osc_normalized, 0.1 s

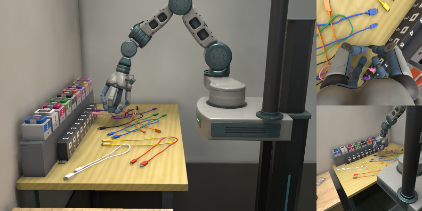R 525 -84 84, 26 26 -93, 96 -16 23, 27, tips 0 -23 157, 23 0 157, 0 23 157, -23 0 157. Base. Camera 267 1257 479, 5 -96 -27, -100 -5 0

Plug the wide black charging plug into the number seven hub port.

[0.007, -0.007, 0.001, 0.024, 0.003, -0.099, 0.66, 0.000, 0.000, 0.000, 0.000, 0.000, 0.000, 0.000, 0.000, 0.000, 0.000, 0.000, 0.000, 0.000, 0.000, 0.000]
